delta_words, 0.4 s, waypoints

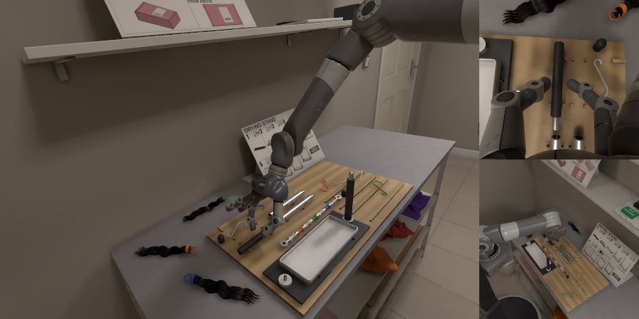R -1 531 628, -41 84 -36, -66 0 75, 26, tips 0 -26 176, 30 124 157, 0 24 178, -30 125 157. Base. Camera 588, -5 42 91, 99 12 0

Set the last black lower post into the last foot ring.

R down 23 near 1 tipaway 0 open 1t500499500i500500500m500500499r500500500
